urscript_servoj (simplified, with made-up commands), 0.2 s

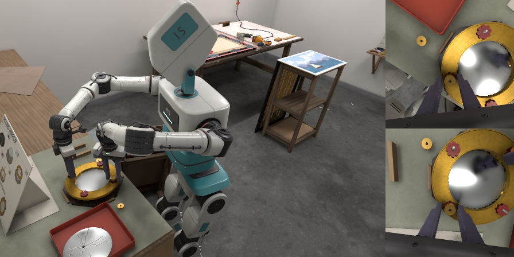R joints 94 20 -102 71 -82 81 -139, 554 -113 82, 0 1 -100, -16 99 1, 37. L joints 109 6 -115 98 108 -66 141, 392 -16 81, 0 1 -100, 84 -54 0, 37. Torso joints 380. Base. Camera 533 903 969, -41 -72 -56, -89 45 7
right: servoj([1.6486, 0.3483, -1.7852, 1.2357, -1.4352, 1.4136, -2.4285])
right: rq_move(181)
left: servoj([1.9095, 0.1012, -2.0123, 1.7124, 1.8776, -1.1495, 2.4655])
left: rq_move(182)
set_torso([0.380])
set_base([0.000, 0.000, 0.0000])

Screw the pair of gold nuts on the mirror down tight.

right: servoj([1.6431, 0.3447, -1.7768, 1.2327, -1.4445, 1.4229, -2.6192])
right: rq_move(254)
left: servoj([1.9205, 0.0968, -2.0232, 1.7160, 1.8846, -1.1368, 2.6580])
left: rq_move(255)
